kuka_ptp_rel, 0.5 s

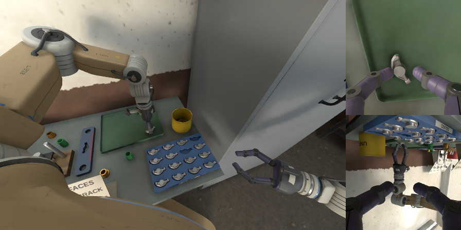R joints 73 59 -112 113 7 28 -33, 340 -93 948, 8 98 -17, -100 8 0, 27, tips 0 -22 146, 0 22 147. L joints 103 39 -117 102 -69 4 13, 391 297 851, 0 0 -100, 76 65 0, 26, tips 0 22 146, 0 -21 146. Torso joints 479. Base. Head 25 47. Camera 96 33 1348, 62 29 -73, 42 -91 0

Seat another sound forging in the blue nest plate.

R: GRIP(27.2)
L: PTP_REL {A1 -0.17, A2 0.13, A3 0.22, A4 0.80, A5 -0.10, A6 -0.41, A7 0.64}
L: GRIP(25.9)
